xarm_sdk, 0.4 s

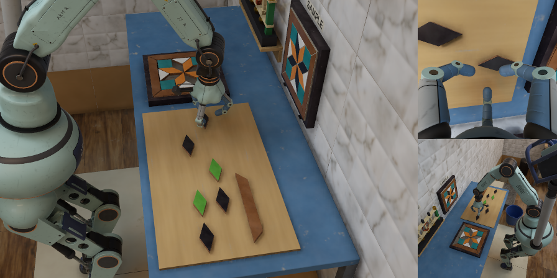R 435 5 50, -1 12 -99, 51 86 10, 47, tips 0 -32 133, 27 16 133, -27 16 133. Base. Camera 249 -1085 1003, 13 71 -69, 99 -17 1
arm.set_servo_cartesian([435.4, 5.1, 50.3, 174.3, -4.2, 149.8])
arm.set_gripper_position(282)
arm.move_thumb(0.0, -31.9, 132.7)
arm.move_index(27.1, 15.5, 132.8)
arm.move_middle(-27.4, 15.7, 132.7)
base.move(0.0, 0.0, 0.0)

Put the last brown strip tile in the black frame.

arm.set_servo_cartesian([455.0, -92.0, 49.5, 177.9, -4.6, 131.9])
arm.move_thumb(0.0, -31.7, 133.5)
arm.move_index(27.7, 15.7, 133.0)
arm.move_middle(-27.9, 16.1, 133.0)
base.move(-0.1, 0.0, 0.0)
